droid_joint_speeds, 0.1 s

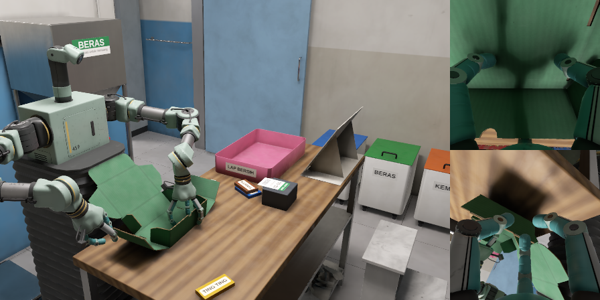R joints 95 67 -102 104 -86 72 12, 472 -277 961, 9 52 -85, -100 6 -7, 30, tips 0 -26 146, 18 11 145, -19 11 145. L joints 87 17 -100 85 -123 91 163, 544 46 870, 8 -1 -100, -49 87 -5, 88, tips 0 52 147, 45 -26 147, -45 -26 147. Torso joints 361. Base. Camera 1270 -998 1664, -44 81 -38, 88 48 1

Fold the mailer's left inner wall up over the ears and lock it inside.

[-0.14, 0.00, 0.08, -0.18, 0.23, 0.04, -1.02, 0.75, 0.000, 0.000, 0.000, 0.000, 0.000, 0.000, 0.000, 0.000, 0.000, 0.00, 0.00, 0.00, 0.00, 0.00, 0.00, 0.00, 0.48, 0.000, 0.000, 0.000, 0.000, 0.000, 0.000, 0.000, 0.000, 0.000, 0.000, 0.000, 0.000, 0.00]
